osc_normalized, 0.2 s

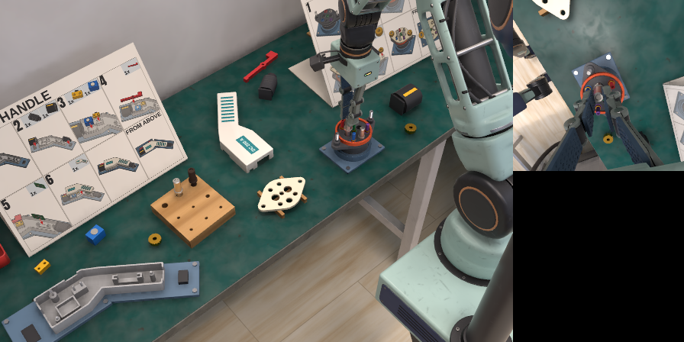R 468 -132 133, 0 0 -100, 99 -17 0, 15. Base. Camera -213 609 1116, 53 -37 -76, -62 -79 -4

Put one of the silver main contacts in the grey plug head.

[-0.001, -0.002, -0.085, 0.000, 0.000, 0.000, 0.86, 0.000, 0.000, 0.000]
